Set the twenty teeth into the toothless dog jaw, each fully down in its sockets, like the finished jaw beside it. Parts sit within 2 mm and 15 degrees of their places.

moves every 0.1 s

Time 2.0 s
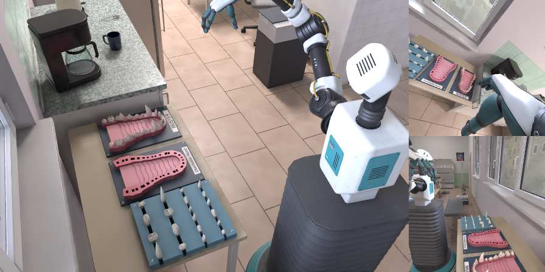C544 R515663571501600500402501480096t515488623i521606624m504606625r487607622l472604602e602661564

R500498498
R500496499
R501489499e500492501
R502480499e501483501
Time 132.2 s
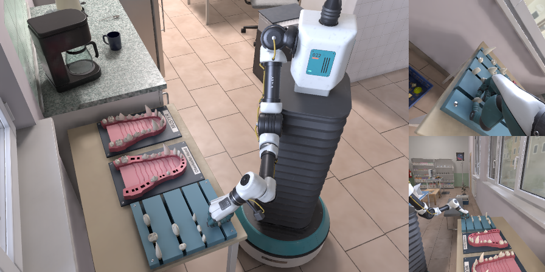C544 R511786433490599511407495463003t517533607i519558609m507544574r490540566l478539560e564736513

Ri500498499
Rt500503498i500498497m500500497r500500497l501500498
hold
Rt501504499i501496499m500500497r500500497l501500497
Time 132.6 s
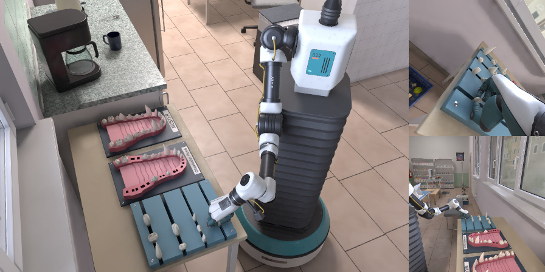C544 R511787433490599511407495463002t517534606i518557607m507544572r490540563l479539558e564736513

R501495501i501496499m500500497r500500497
R501490501m500500497r500500497l500500498
R500479502500498500500m500500497r500500497l500500498
R499469506500494500500
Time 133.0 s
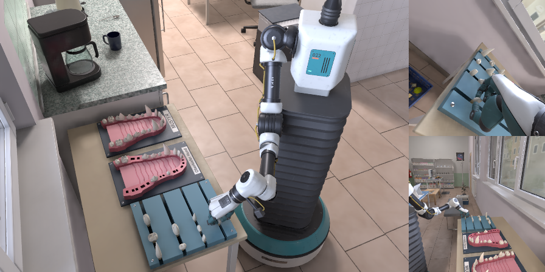C544 R511782434490599511408495461002t518534606i519557608m507544568r490540560l479539555e565737514

R494471516500483500500m500500497r500501498l500501498
R489480527500472500500
R485490535500462500500
R484494538500458500500
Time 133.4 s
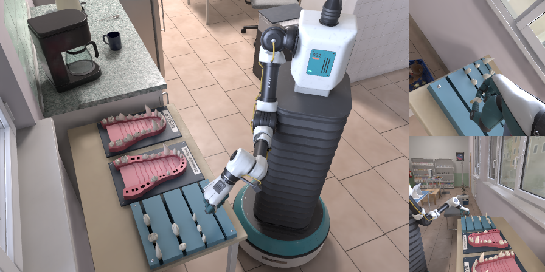C544 R506775444487599506430495429002t518534606i519557608m507544566r490541558l479540553e562744527

R484497539500456501500
R484497538500456501500
R485498537500456500500
R485498537500456500500
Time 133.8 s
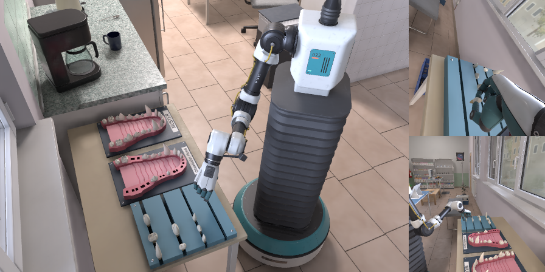C544 R500775458485599498480495402002t518534606i519557608m507544565r490541558l479540553e543748551

R486498536500458499500
R486498535500459499500
R485499534500461499500
R485499534500462499500
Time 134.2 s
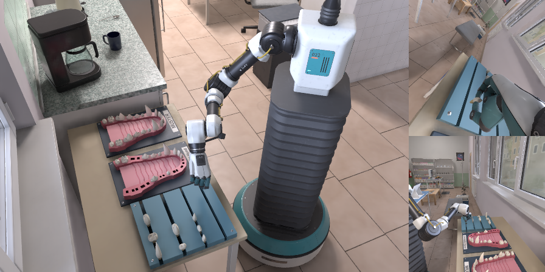C544 R495775471488599490534495406002t518534606i519557608m507544565r490541558l479540553e515733572

R483499534501461500500
R483499534501461500500
R482499534500460500500
R481498536500458499500
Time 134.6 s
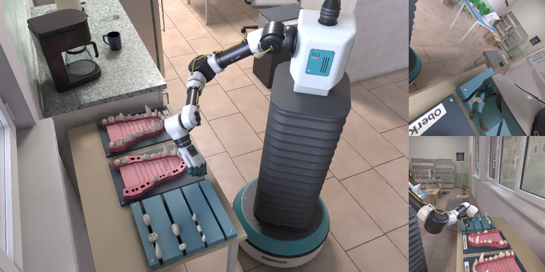C544 R489775485494599486577495437002t518534606i519557608m507544565r490541558l479540553e499714578

R480498536500457499500
R481498536501456499500
R482499537501456500500
R482499538501455500500
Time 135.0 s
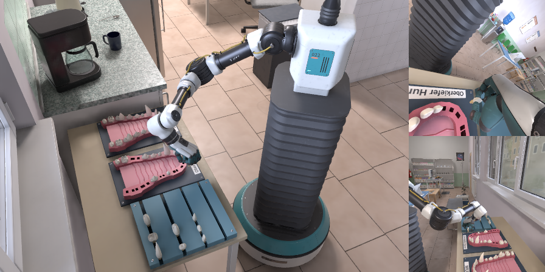C544 R482775499503599484599495490002t518534606i519557608m507544565r490541558l479540553e496712572

R483502536501460500500
R486506530502471500500
R490510522502483500500
R494507513501492501500
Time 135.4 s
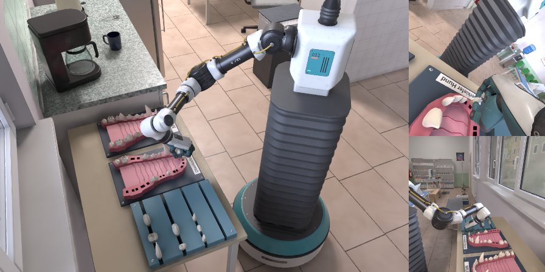C544 R478778509509599487597494525002t518534606i519557608m507544565r490541558l479540553e498715566

R498503507501497501500
hold
R501499501
hold
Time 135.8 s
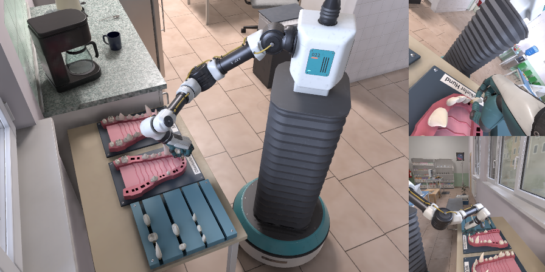C544 R477778510509599488596495527002t518534606i519557608m507544565r490541558l479540553e498716566

hold
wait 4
R502499499
hold
hold
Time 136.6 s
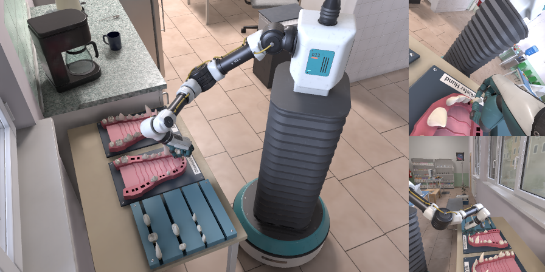C544 R477779510509599488596495527002t518534606i519557608m507544565r490541558l479540553e499716566

R501498501
hold
R501498501500499500500
R502499500499498500500
R502501499498497501500
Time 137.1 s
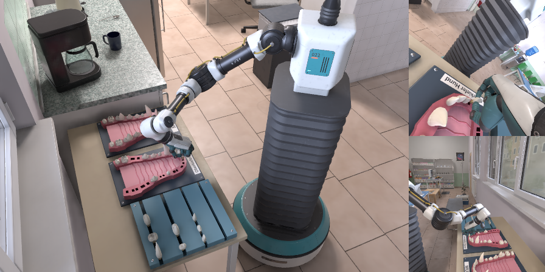C544 R477779510509599488596495528002t518534606i519557608m507544565r490541558l479540553e499716566

R502503499499497501500
R501504500
R501504500
R501504501
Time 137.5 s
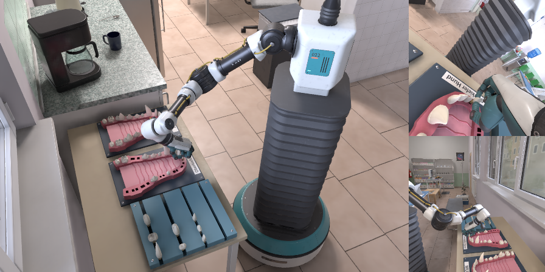C544 R477781510509599487595496530002t518534606i519557608m507544565r490541558l479540553e500718565

R501505500
R501505500
R502505500
R502505501
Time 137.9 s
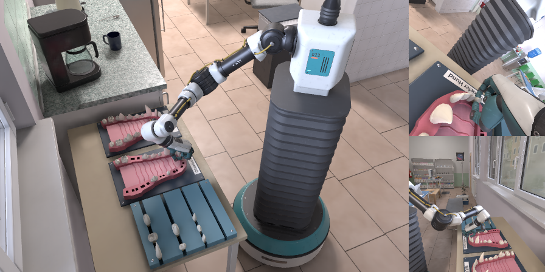C544 R477783510509599487595496530002t518534606i519557608m507544565r490541558l479540553e501719563

R502504500
R502503500
hold
hold
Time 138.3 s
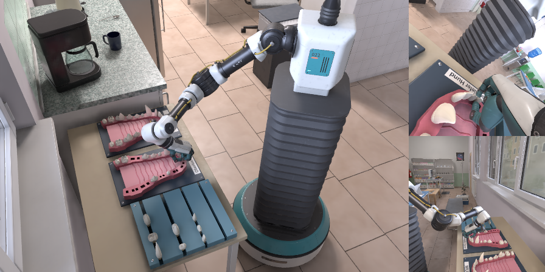C544 R477785510508599487595496530002t518534606i519557608m507544565r490541558l479540553e501720563

Rr499501500
R502499500t500501499i500498499r500501500
R502498500t500499500i500501500r501500500
R502497500t500497501i500503500r500499500
R502495501t500495500i500505500
R501491500500501500500t500496500
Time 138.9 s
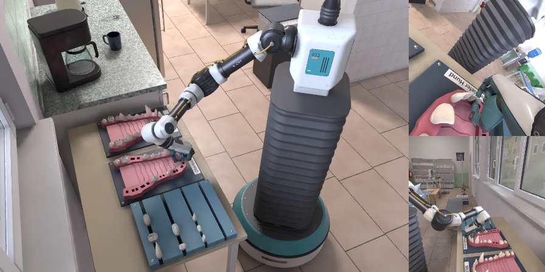C544 R477784510509599487595496530006t518530607i519560608m507544565r490541558l479540553e501720563

R501480499500503500500t500499500i500504500m500500502r500500501l500500501
R502469494500508500500t499498500i499505500m500500505r500499503l500498502
R505468483500521500500m500500506r500498503l501498503
R508476471499534500500m499500505r500498503l501498503
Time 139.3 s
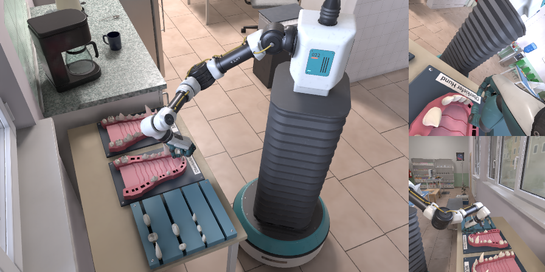C544 R478775507506599486598496519012t518527607i518566608m507544570r490539561l479539555e497713568

R510486463499543499500m499500504r500500502l501500502
R511492460499545499500r500500502l500500502
R511496459499546499500
R511498459498545500500r500500502
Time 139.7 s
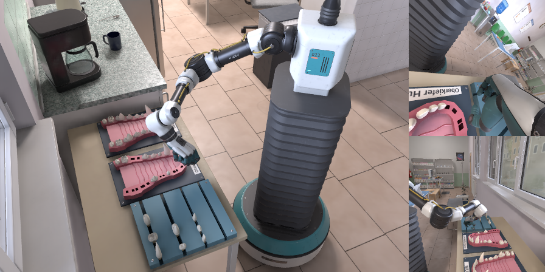C544 R481772492498599485592496462013t517527606i518566608m506544574r490539564l479538558e495708574

R510499459498544500500l500501501
R510499459499543500500r500501501
R510499459499542500500r500501501l500501501
R510498460498542501500
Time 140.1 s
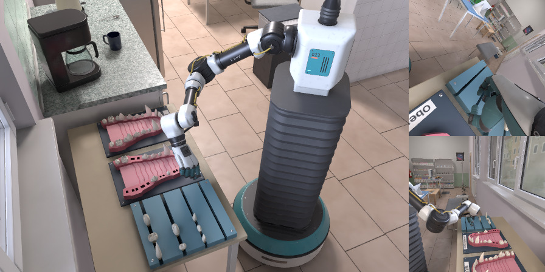C544 R484772477490599488557496418013t517527606i518566608m506544574r490540565l479539559e499716575

R510498461498540501500
R509498462499540501500
R509498461500540501500
R508499460500543501500
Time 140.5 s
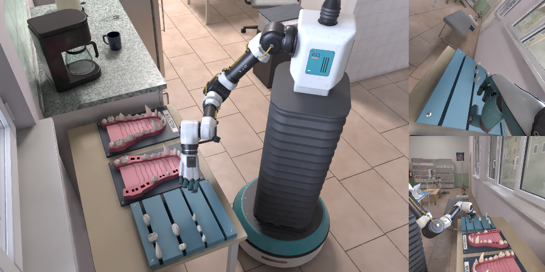C544 R486772463485599494508495400013t517527606i518566608m506544574r490540566l478539559e517736563

R509499458500544502500
R510499457500545502500
R511499457501545501500
R510499457501545501500
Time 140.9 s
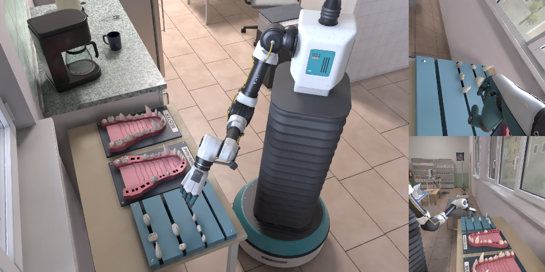C544 R489772447484599503452495412013t517527606i518566608m506544574r490540566l478539559e541744537

R510500459501543501500
R509501463501539502500
R508504468501534502500
R507509475500525502500
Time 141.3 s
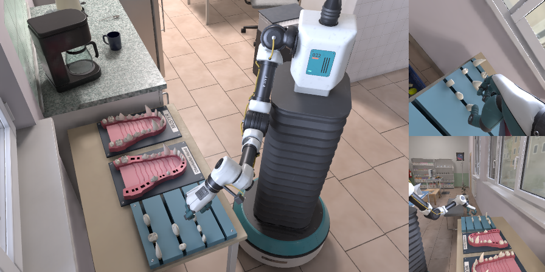C544 R492774433488598513414496448013t517527606i518566608m506544574r490540566l478539559e551734513

R506515482500516501500
R504514491500508500500
R502507496
hold
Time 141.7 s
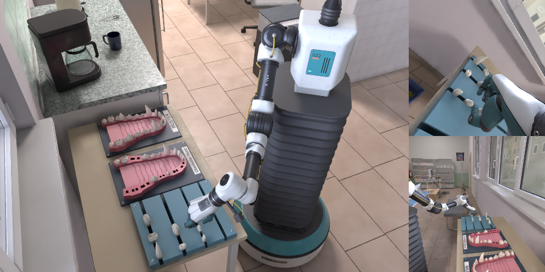C544 R493779428489598515408496462013t517527606i518566608m506544574r490540566l478539559e552728505

R502498500499500501500
hold
hold
hold
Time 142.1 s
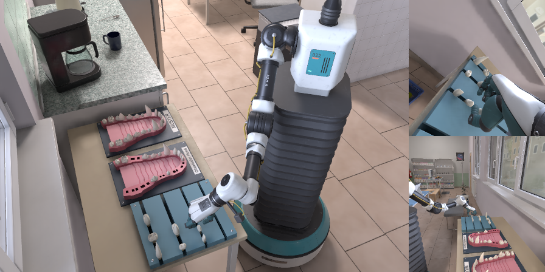C544 R493779428488598514408494462013t517527606i518566608m506544574r490540566l478539559e552728505

R500508501t500503500i500499500
R500516501t500503499i500497499m500500499r500500499l500500499
R501518502t500503500i500497500m500500501r500500501l501500500
R501512500500500500500t500501499i500498499m501500500r499500500
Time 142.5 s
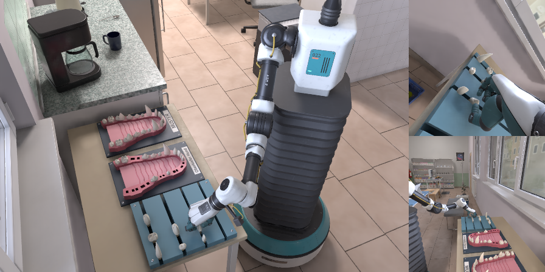C544 R493785428488598514408495462009t517530606i518564608m506543574r490540566l479539559e552727504

R501507501t500503500i500496500m500500501r500500501l500500501
Ri500495500
R501500501t500503501
Rt500503500i501495500
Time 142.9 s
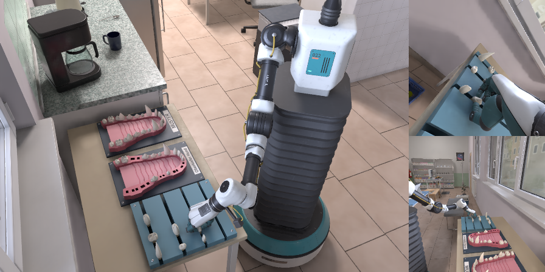C544 R493786428489598514408495462004t517533607i518560608m506543574r490540566l479539560e552727504

R501499501t500503500i501495500
Rt500498500i501495500
Rt500500499i500499499m500500499r500500499l500500499
Rt501503498i500498498m500500497r500500497l500500497
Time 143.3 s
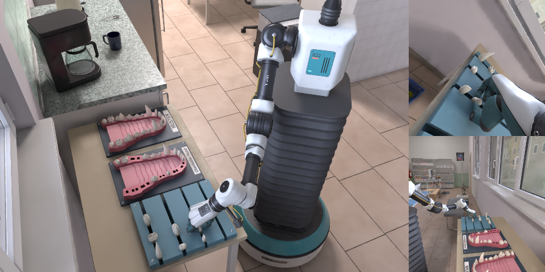C544 R493786428489598514408495462003t517532606i519557608m506543574r490540566l478539559e552727504

Rl501500497
Rt500504499i500497499m500500497r500500497
R502495500m500500497r500500497l501501498
R502490500m500500497l500500498
